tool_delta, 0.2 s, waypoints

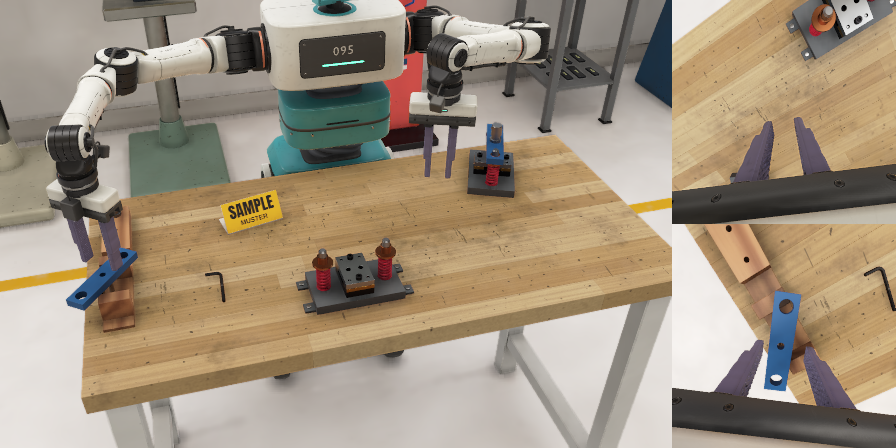R -471 866 1068, 1 100 0, 92 -1 -40, 60. L 201 790 1252, 0 100 0, -99 0 14, 31. Base. Camera 976, -1 59 80, 100 1 0

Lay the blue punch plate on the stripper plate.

R496496507500499499500 L500500500500500500500 B500500500
